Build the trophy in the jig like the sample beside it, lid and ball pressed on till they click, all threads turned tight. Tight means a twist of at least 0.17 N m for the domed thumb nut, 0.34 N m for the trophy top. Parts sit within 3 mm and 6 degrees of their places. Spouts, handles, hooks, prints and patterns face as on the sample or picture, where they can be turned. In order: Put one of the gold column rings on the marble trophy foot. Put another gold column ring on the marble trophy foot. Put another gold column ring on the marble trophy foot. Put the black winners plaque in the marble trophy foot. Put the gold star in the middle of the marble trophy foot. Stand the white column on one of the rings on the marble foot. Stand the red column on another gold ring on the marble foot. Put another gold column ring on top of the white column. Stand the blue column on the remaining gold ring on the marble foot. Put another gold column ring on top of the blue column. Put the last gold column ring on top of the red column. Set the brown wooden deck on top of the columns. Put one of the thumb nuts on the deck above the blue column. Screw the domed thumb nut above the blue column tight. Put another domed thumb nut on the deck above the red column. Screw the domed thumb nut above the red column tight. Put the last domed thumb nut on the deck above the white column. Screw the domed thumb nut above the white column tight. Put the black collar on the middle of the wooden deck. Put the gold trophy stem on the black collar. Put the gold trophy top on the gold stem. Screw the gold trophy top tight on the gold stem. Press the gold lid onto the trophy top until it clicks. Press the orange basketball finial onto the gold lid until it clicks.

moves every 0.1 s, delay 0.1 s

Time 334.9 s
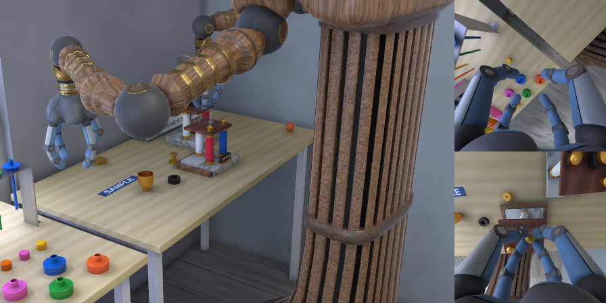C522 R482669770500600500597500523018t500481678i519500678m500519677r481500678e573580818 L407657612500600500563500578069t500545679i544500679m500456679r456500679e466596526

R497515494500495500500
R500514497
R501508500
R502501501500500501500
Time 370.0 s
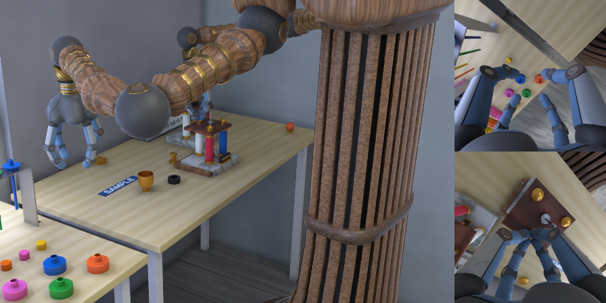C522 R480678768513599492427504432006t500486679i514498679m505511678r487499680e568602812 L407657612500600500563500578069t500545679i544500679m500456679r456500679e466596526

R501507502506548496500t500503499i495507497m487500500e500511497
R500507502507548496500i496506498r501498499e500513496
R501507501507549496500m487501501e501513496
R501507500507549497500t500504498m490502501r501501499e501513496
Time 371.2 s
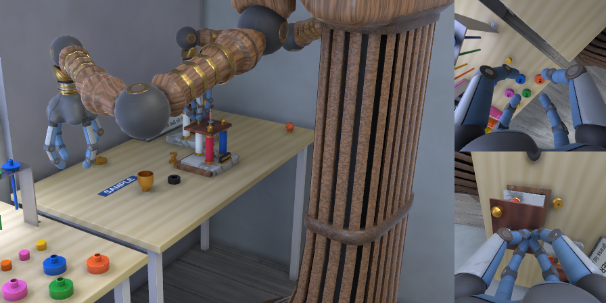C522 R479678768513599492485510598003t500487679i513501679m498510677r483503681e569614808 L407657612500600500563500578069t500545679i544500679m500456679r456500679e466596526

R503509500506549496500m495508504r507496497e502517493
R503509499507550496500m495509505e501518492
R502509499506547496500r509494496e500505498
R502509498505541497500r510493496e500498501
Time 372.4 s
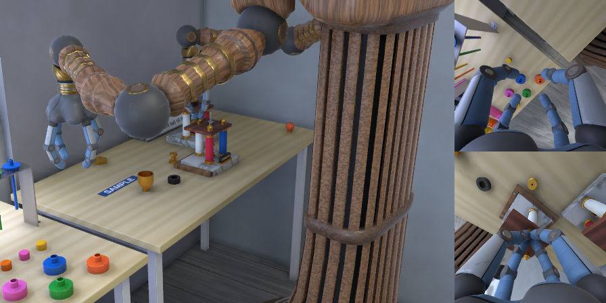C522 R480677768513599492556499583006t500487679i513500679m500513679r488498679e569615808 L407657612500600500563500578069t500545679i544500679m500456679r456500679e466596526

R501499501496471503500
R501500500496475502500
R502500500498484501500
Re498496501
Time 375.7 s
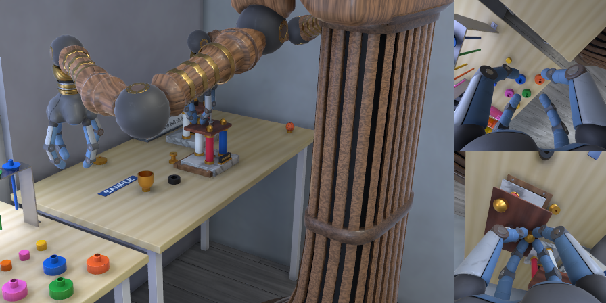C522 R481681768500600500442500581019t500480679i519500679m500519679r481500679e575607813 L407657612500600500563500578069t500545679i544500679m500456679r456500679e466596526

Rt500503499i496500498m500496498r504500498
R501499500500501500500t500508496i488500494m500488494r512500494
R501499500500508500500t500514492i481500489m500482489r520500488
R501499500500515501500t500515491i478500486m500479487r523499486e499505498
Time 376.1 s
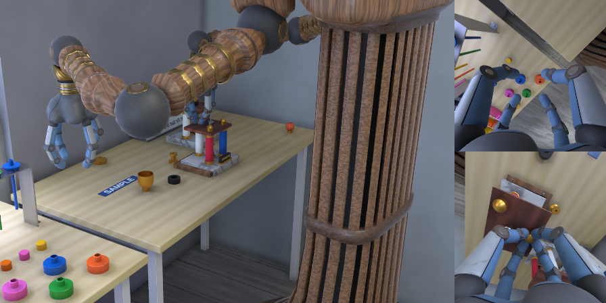C522 R480681768500600500446500584012t500482678i515500677m501514677r484501678e575608812 L407657612500600500563500578069t500545679i544500679m500456679r456500679e466596526

R502499500500518501500t500514492i481499488m499482489r521498487
R502499500500518500500i482500489m498483490r520497488
R501499500500518500500t500513492m496483490r520495488e497505497
R501499500500519500500t500512493i483502490m494485491r517494490
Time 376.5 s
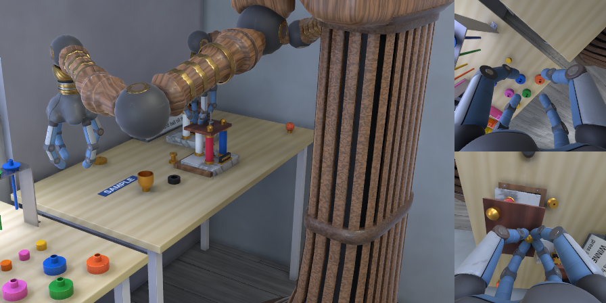C522 R481681768500600500470500595013t500482678i516498678m504514677r484504678e575611812 L407657612500600500563500578069t500545679i544500679m500456679r456500679e466596526

R501499500500519501500t500513493i482503489m493484490r519492489
R501499499500518501500t500514492i482504489m492484490
R502499499500518500500m492483490r521491488
R501499499500519500500i481505489r521490488e498505497
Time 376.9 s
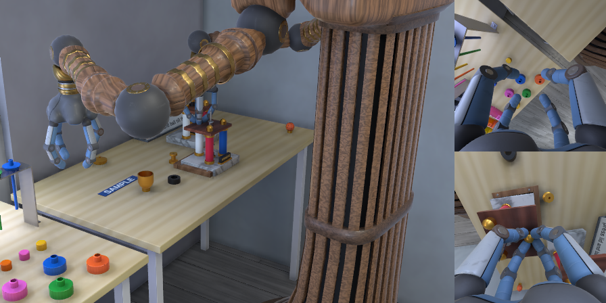C522 R481681768500600500498500600015t500481679i517498678m504516677r482505679e576614810 L407657612500600500563500578069t500545679i544500679m500456679r456500679e466596526

R501499499500519500500
R501500499500517500500i481505489m490482490r522488487
R501500499500511500500
Ri481506489m489482490r522487487
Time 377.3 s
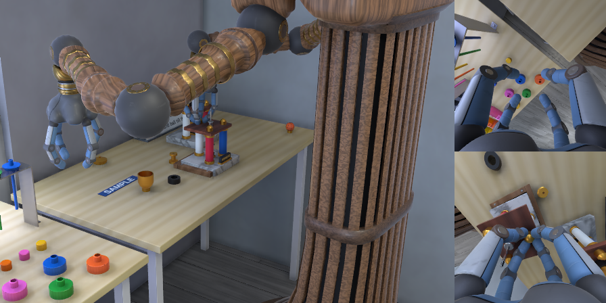C522 R481681768500600500521500598016t500480679i517498678m504516678r482505679e576617809 L407657612500600500563500578069t500545679i544500679m500456679r456500679e466596526

hold
Rt501515492i482507490m489483490r521486487
Rt500511494i486504492m496487492r517494490
Rt500504498i495502498m497495498r506496497
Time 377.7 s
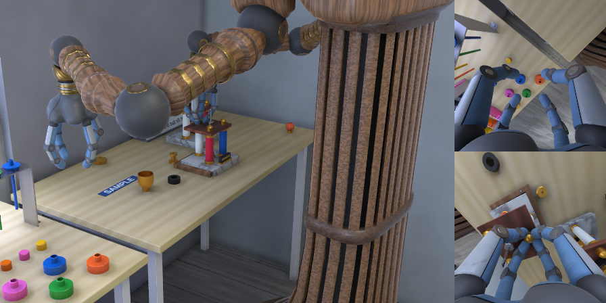C522 R480681768500600500521500598017t500480679i517499679m504517678r481505679e576617809 L407657612500600500563500578069t500545679i544500679m500456679r456500679e466596526

Rt500499500i501500500m500501500r499500500
Rt500499500i501500500m499501500
Rt500498500i502500500m499502500r499499500
Rt500498500i502500500m499502500r498499500
Rt500497500i505500500m499505500r496498500
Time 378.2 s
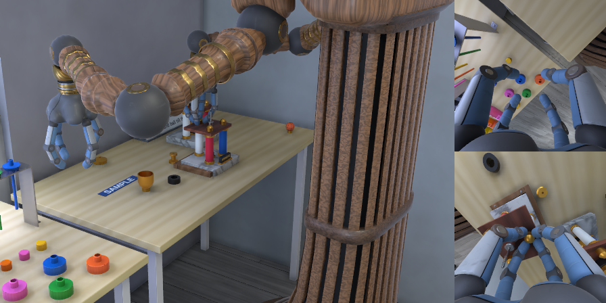C522 R480681767500600500521500598021t500478679i519499679m504519679r479505679e576617809 L407657612500600500563500578069t500545679i544500679m500456679r456500679e466596526

Ri504501500m498504500r497497500
Rm497503500r498497500
Rr499497500
hold
Rm499501500r500498500
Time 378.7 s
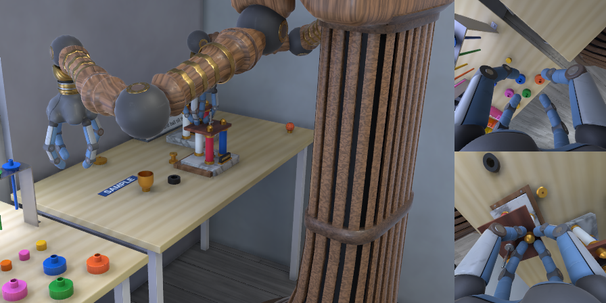C522 R480681767500600500521500598028t500476679i524499679m501523679r476502679e576617809 L407657612500600500563500578069t500545679i544500679m500456679r456500679e466596526

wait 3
Rt500501500
Rt500500499i501501500m500501500r499500500
R502495501t500494500i507501500m500506500r494500500
R502489500t500490500i510500500m500510500r490500500
R501479500i509500500
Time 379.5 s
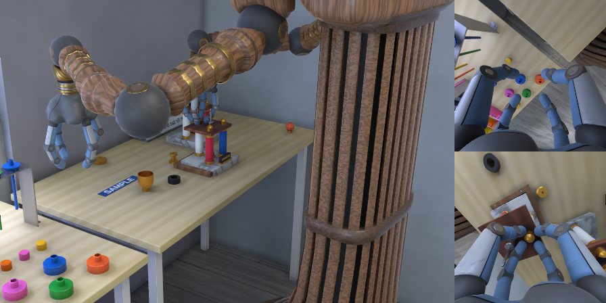C522 R481680768500600500521500598035t500472679i527500679m500527679r473500679e576617809 L407657612500600500563500578069t500545679i544500679m500456679r456500679e466596526

R501469500e494484506
R500468499e493482506
R499474498500499500500
R493485495500495500500
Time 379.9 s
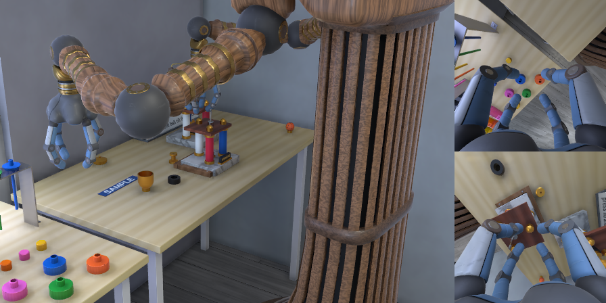C522 R480667767500600500521500598048t500466679i534500679m500534679r466500679e574610811 L407657612500600500563500578069t500545679i544500679m500456679r456500679e466596526

R485495490500492500500
R477506484500488500500
R471514479500485500500e466498488
R470520474500483500500e464500485
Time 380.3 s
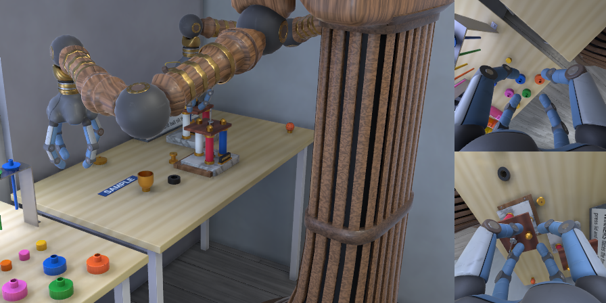C522 R470669760500600500503500600048t500466679i534500679m500534679r466500679e562608808 L407657612500600500563500578069t500545679i544500679m500456679r456500679e466596526

R471522470500481501500e464503482
R477524465500479501500e468506481
R483525461500479501500e471508480
R491525458500479501500e475508481
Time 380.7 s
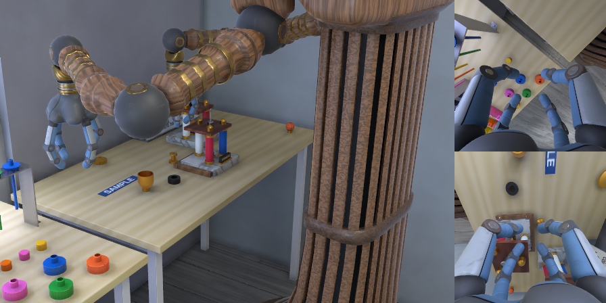C522 R459679746501600500473500596048t500466679i534500679m500534679r466500679e548610800 L407657612500600500563500578069t500545679i544500679m500456679r456500679e466596526

R498524456500479501500e479509482
R503524458500481501500e483511483
R507526461500483501500e486512484
R508530469500487501500e491514486
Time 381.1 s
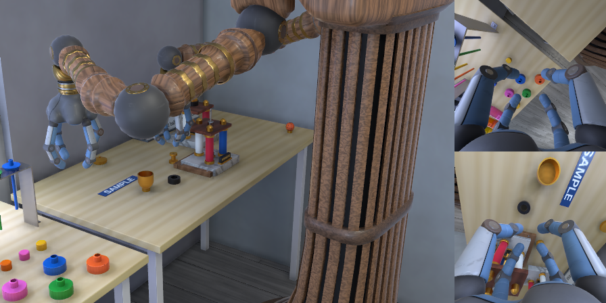C522 R459691727500600501447499585048t500466679i534500679m500534679r466500679e540614792 L407657612500600500563500578069t500545679i544500679m500456679r456500679e466596526

R506533478499491501500e495516487
R504535488499495500500e498516489
R503535494e500516490
R501527498500499501500
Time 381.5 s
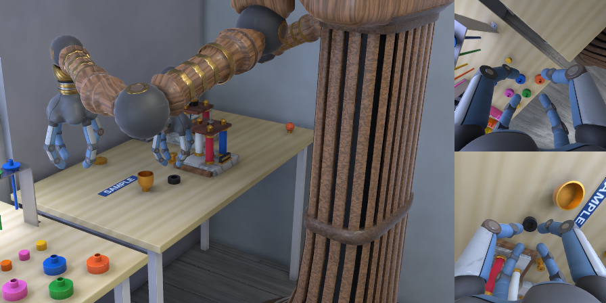C522 R461706721501600501439500579048t500466679i534500679m500534679r466500679e539621788 L407657612500600500563500578069t500545679i544500679m500456679r456500679e466596526

R502518499
R502509501
hold
hold
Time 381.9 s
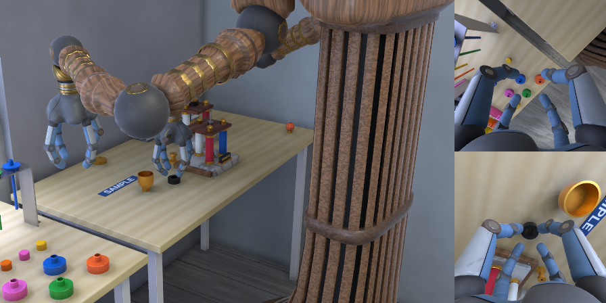C522 R461712720500600501439499579048t500466679i534500679m500534679r466500679e540624786 L407657612500600500563500578069t500545679i544500679m500456679r456500679e466596526

hold
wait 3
R501503500
R501508499
R501512499
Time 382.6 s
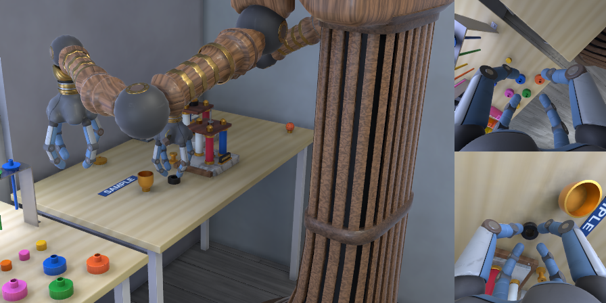C522 R461713720500600501439499579048t500466679i534500679m500534679r466500679e540624786 L407657612500600500563500578069t500545679i544500679m500456679r456500679e466596526

R501514500499501500500
R501512500
R502508500e498501498
Re497498499
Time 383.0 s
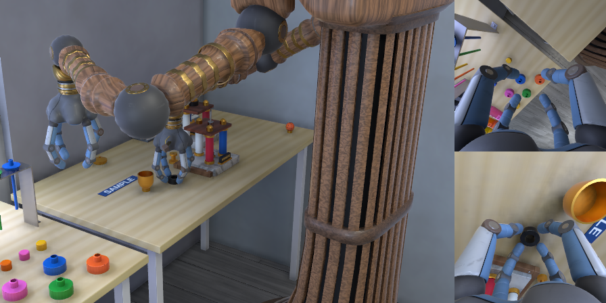C522 R461718720500600500439500580048t500466679i534500679m500534679r466500679e541627785 L407657612500600500563500578069t500545679i544500679m500456679r456500679e466596526

hold
R501499500
hold
Rt500503500i497500500m500498500r504500500
Rt500506500i495500500m500495500r506500500
Ri495500500
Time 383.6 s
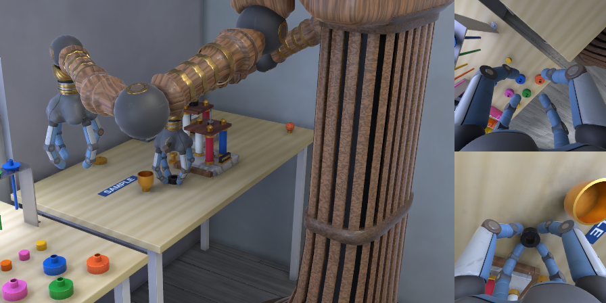C522 R461719720500600500439500580047t500467679i534500679m500534679r467500679e541627785 L407657612500600500563500578069t500545679i544500679m500456679r456500679e466596526

Ri496500500m500495500
Rt500502498i496500498m500497498r505500497
Rt500505497i491500496m500492496r509500495
R501499501t500507496i490500495m500491495r511500495
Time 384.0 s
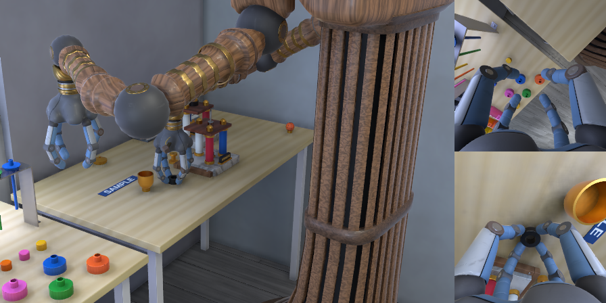C522 R461719720500600500439500580040t500471679i530500679m500530679r471500679e541627785 L407657612500600500563500578069t500545679i544500679m500456679r456500679e466596526

R501494500t500507497i489500495m500490496r511500495
R501486500
R502474501500499500500
R503463503500498500500i489500495m499490496e497483509
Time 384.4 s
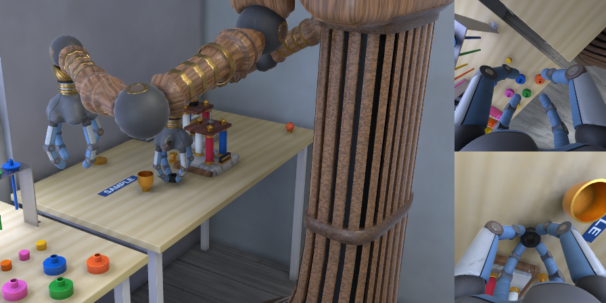C522 R461715720500600500439500579038t500472678i530500679m501530678r472500678e541625786 L407657612500600500563500578069t500545679i544500679m500456679r456500679e466596526

R506456507500495500500r511499495e498476514
R510454511500491500500
R515457518500485500500
R520461525500480499500
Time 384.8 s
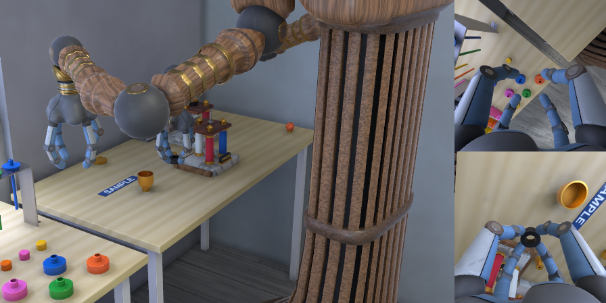C522 R464696724499600500431499573038t500471678i529500678m500529678r472500678e543615795 L407657612500600500563500578069t500545679i544500679m500456679r456500679e466596526

R523464529500477499500e520471526
R525466530500476499500e522469526
R525466530500475499500e524470524
R524466531500475499500e526471522
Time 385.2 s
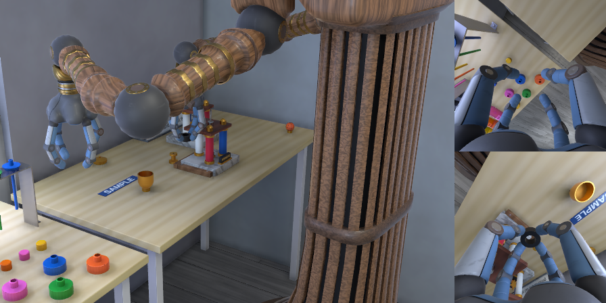C522 R473681736499600500411499545038t500471678i529500678m500529678r472500678e554602806 L407657612500600500563500578069t500545679i544500679m500456679r456500679e466596526

R524466531500476499500e527471520
R524466530500476499500
R524468529500476499500
R522471527500478499500
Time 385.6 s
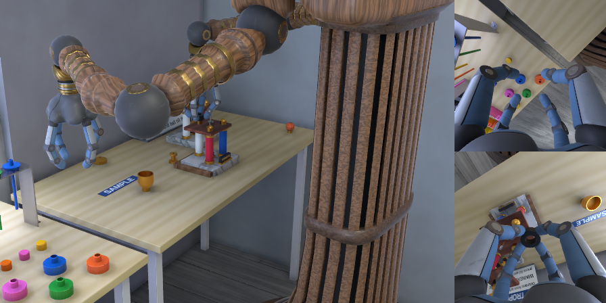C522 R482668748499600500401499514038t500471678i529500678m500529678r472500678e564593813 L407657612500600500563500578069t500545679i544500679m500456679r456500679e466596526

R519476523500482499500
R515483519501485500500e518484507
R511494513500489500500e512490504
R508504509500493499500e507498502
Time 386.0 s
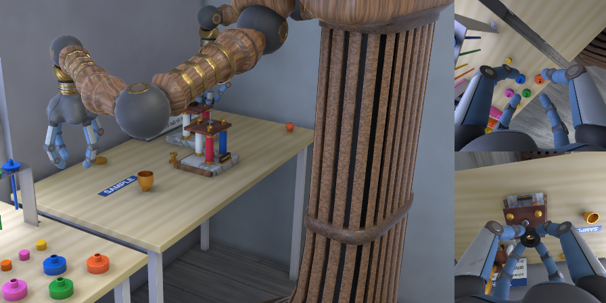C522 R490657759499600500402499483038t500471678i529500678m500529678r472500678e577584819 L407657612500600500563500578069t500545679i544500679m500456679r456500679e466596526

R505510505
R502511502
R501507500
hold
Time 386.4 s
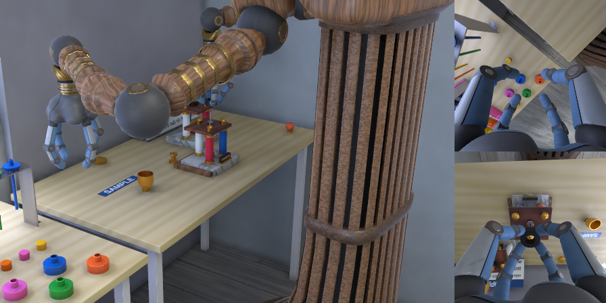C522 R492661761500600500402500479038t500471678i529500678m500529678r472500678e578586819 L407657612500600500563500578069t500545679i544500679m500456679r456500679e466596526

hold
R502499500
hold
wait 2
R501505500
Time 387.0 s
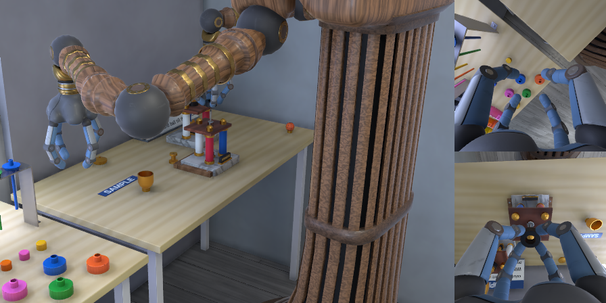C522 R492661760500600500402500479038t500471678i529500678m500529678r472500678e578586819 L407657612500600500563500578069t500545679i544500679m500456679r456500679e466596526

R501512500499499500500
R501521501499499499500m501490495r510500496
R502527501
R502524500
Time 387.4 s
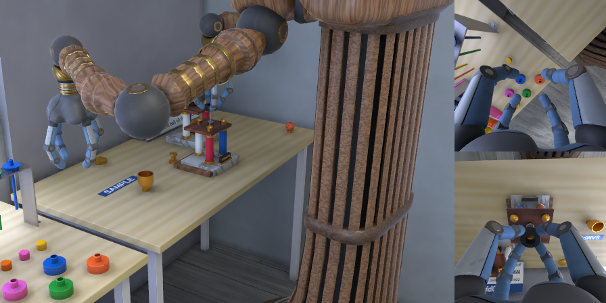C522 R492668761501600499402501478038t500471678i529500678m500529678r472500678e578591818 L407657612500600500563500578069t500545679i544500679m500456679r456500679e466596526

R501516500
R502507500
R502501500
hold
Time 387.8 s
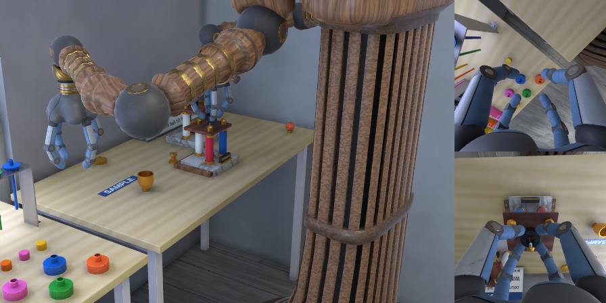C522 R492675761501600499402501478038t500471678i529500678m501529678r472500678e578594817 L407657612500600500563500578069t500545679i544500679m500456679r456500679e466596526

hold
R501501500m500491496
R501503500e497499499
R501505500
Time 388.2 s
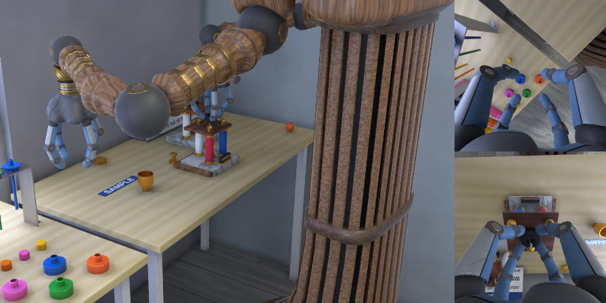C522 R492675761501600499402501478038t500471678i529500678m501529678r472500678e578594817 L407657612500600500563500578069t500545679i544500679m500456679r456500679e466596526

R502505500
R502505500
R501505500
R501505500
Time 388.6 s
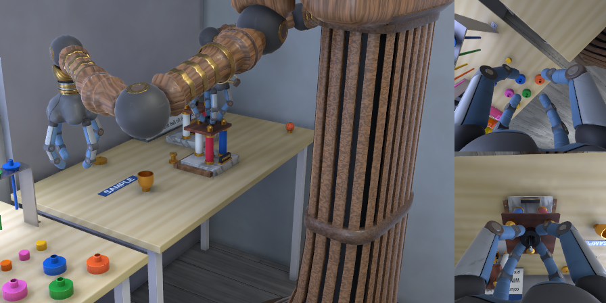C522 R492678761501600499402501478038t500471678i529500678m501529678r472500678e578595817 L407657612500600500563500578069t500545679i544500679m500456679r456500679e466596526

R501505500
R502505500
R502505500
R502503500
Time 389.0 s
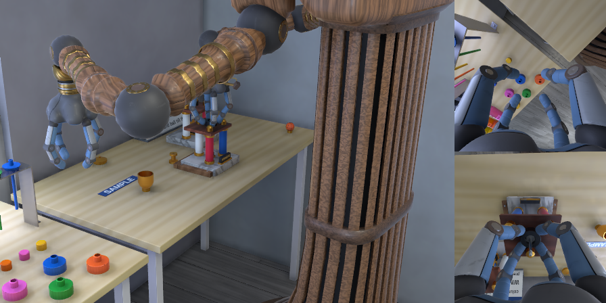C522 R492680761501600499402501478038t500471678i529500678m500529678r472500678e578596817 L407657612500600500563500578069t500545679i544500679m500456679r456500679e466596526

R501501500
hold
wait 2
R502500501t500505498i491500496m499493497r508499497
Rt500502499i496500498m500497499r503500499
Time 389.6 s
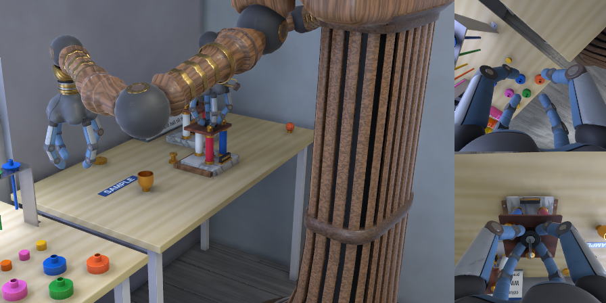C522 R492681761501600499402501478038t500471678i529500678m500529678r471500679e578597817 L407657612500600500563500578069t500545679i544500679m500456679r456500679e466596526

Rt500499500i501500500m500501500r499500500
Rt500499500i501500500m500501500r499500500
R501499500t500498500i502500500m500502500r498500500
R501498500t500498500i502500500m500502500r498500500
R501493500t500498500i502500500m500502500r498500500
R502486500t500498500i502500500m500501500
